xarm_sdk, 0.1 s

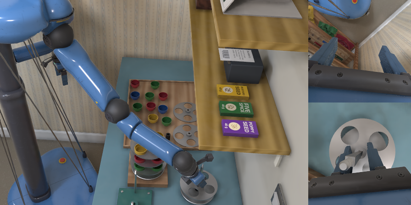R 415 -768 910, 50 3 -87, 6 -100 0, 34. L 180 207 871, 1 0 -100, 0 100 0, 94. Base. Camera -247 -1395 2085, 42 63 -65, 85 -52 5
right.set_servo_cartesian([414.9, -767.6, 910.2, -179.9, -29.9, 3.6])
right.set_gripper_position(309)
left.set_servo_cartesian([180.4, 206.9, 871.1, -179.9, 0.4, 179.9])
left.set_gripper_position(850)
base.move(0.0, 0.0, 0.0)

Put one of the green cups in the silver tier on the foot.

right.set_servo_cartesian([411.8, -768.0, 934.8, -179.9, -29.9, 3.6])
left.set_servo_cartesian([180.6, 207.1, 871.3, -179.9, 0.4, 179.9])
base.move(0.1, 0.0, 0.0)
